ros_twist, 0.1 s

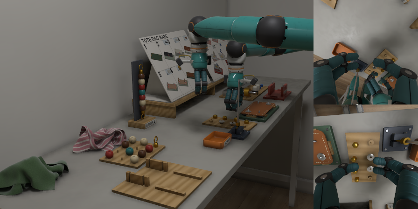R 489 82 68, -1 1 -100, 19 98 0, 29, tips 0 -23 129, 12 23 131, -12 22 131. L 601 199 156, -1 -1 -100, 35 -94 0, 30, tips 0 24 130, 12 -23 131, -12 -23 131. Base. Camera 273 1489 484, 34 -90 -27, -94 -35 -3

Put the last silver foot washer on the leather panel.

right_twist: {linear: {x: 0.018, y: 0.039, z: -0.057}, angular: {x: -0.08, y: 0.02, z: -0.52}}
right_gripper: {position: 0.029}
right_thumb: {thumb_x: 0.000, thumb_y: 0.000, thumb_z: 0.000}
right_index: {index_x: 0.000, index_y: 0.000, index_z: 0.000}
right_middle: {middle_x: 0.000, middle_y: 0.000, middle_z: 0.000}
left_twist: {linear: {x: 0.000, y: 0.004, z: 0.008}, angular: {x: 0.00, y: 0.00, z: 0.00}}
left_gripper: {position: 0.030}
left_thumb: {thumb_x: 0.000, thumb_y: 0.000, thumb_z: 0.000}
left_index: {index_x: 0.000, index_y: 0.000, index_z: 0.000}
left_middle: {middle_x: 0.000, middle_y: 0.000, middle_z: 0.000}
cmd_vel: {linear: {x: 0.000, y: 0.000}, angular: {z: 0.00}}
